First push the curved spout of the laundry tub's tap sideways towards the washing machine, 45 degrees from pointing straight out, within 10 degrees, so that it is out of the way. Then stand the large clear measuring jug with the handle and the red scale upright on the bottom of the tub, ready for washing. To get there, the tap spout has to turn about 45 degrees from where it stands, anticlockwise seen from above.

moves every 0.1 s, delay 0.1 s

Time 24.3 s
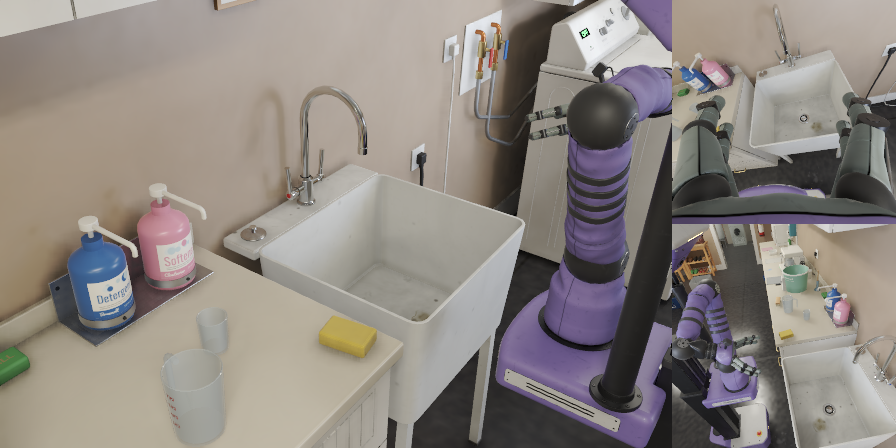C531 R607634576425547547562526574126t518426647i518574647m482574647r482426647e597593487

hold
R498501505499499499500
R495503513498498497500
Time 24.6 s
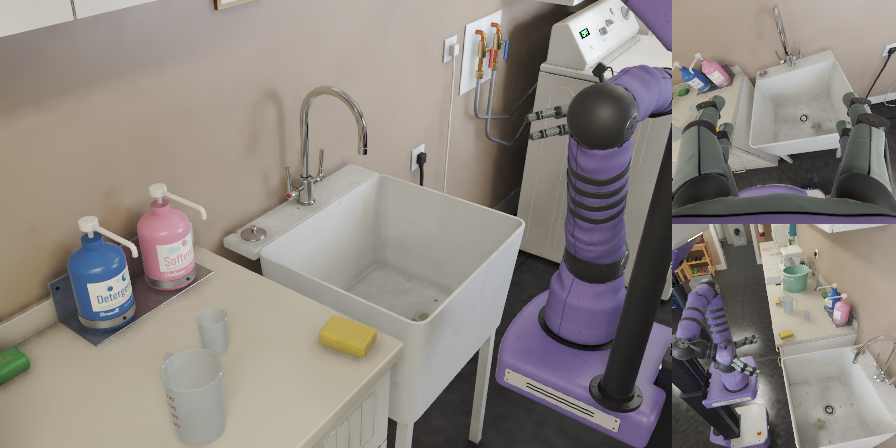C531 R607634576425547547562526574126t518426647i518574647m482574647r482426647e597593487

R490506525497497494500
R484508536497496492500
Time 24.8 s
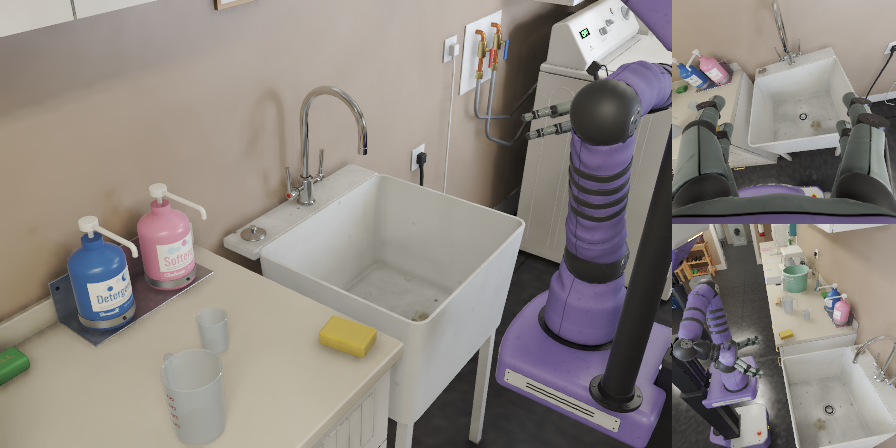C531 R605635580426550544561525575126t518426647i518574647m482574647r482426647e598592488

R477510541497495490500
R472511542496495490500e513490525
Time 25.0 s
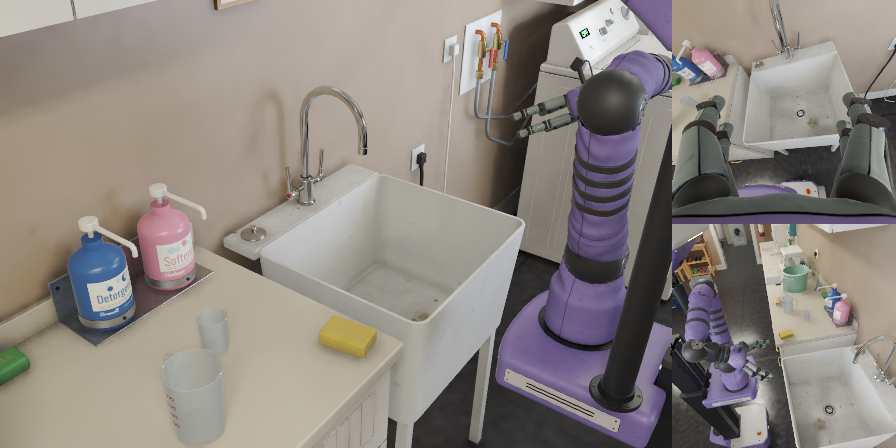C531 R601637588428556540560523577126t518426647i518574647m482574647r482426647e602590492

R467510539497496491500e510492525
R462510535499497491500e509493521
